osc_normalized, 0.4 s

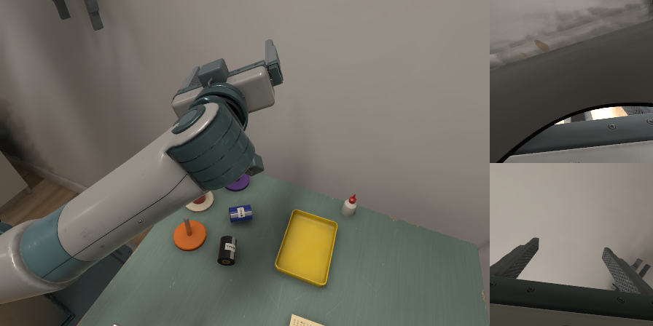R 370 -565 1198, 87 47 -13, -48 79 -37, 124. L 442 -22 1147, 0 0 -100, 0 -100 0, 128. Camera -24 -827 1426, 61 36 -71, 53 -85 2

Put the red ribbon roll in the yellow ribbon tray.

[-0.030, 0.101, -0.257, -0.379, 0.153, 0.171, -0.84, 0.001, -0.002, 0.000, 0.000, 0.000, 0.000, -1.00]
